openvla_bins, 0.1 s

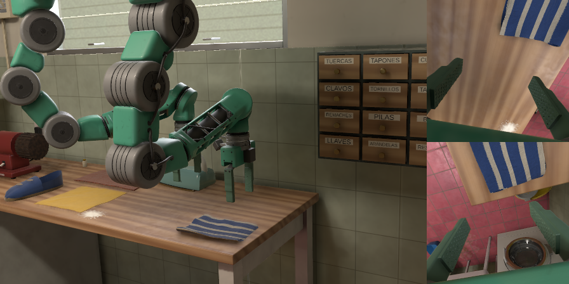R 74 141 1431, 5 98 20, 54 -20 82, 93. L -83 100 1666, 5 98 21, -55 20 -81, 104. Base. Camera 579, -5 -98 -20

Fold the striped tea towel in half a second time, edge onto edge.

done
